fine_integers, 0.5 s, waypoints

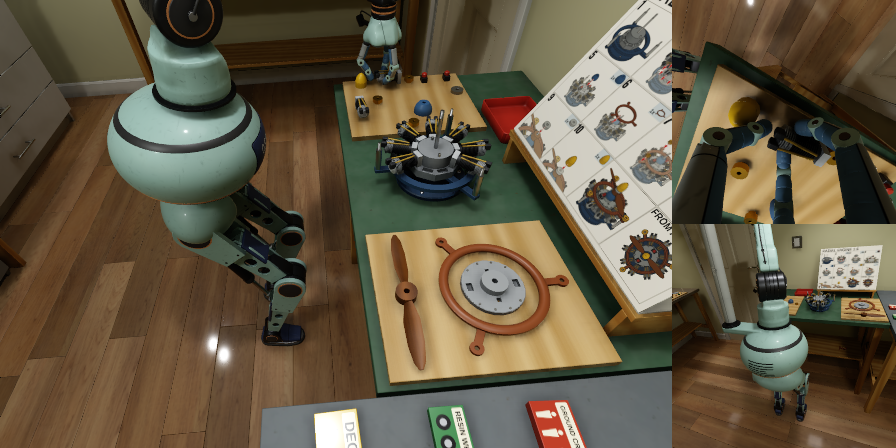R 377 214 840, -1 0 -100, 100 1 -1, 31, tips 0 -24 146, 20 11 146, -21 12 147. Base. Camera 194 -765 1342, 3 67 -74, 100 -8 -4
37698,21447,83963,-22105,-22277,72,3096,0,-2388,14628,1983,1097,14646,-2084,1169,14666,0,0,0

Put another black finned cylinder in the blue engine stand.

37804,21439,83632,-22100,-22293,46,1337,0,-1406,14283,776,438,14123,-816,451,14145,1,-18,0
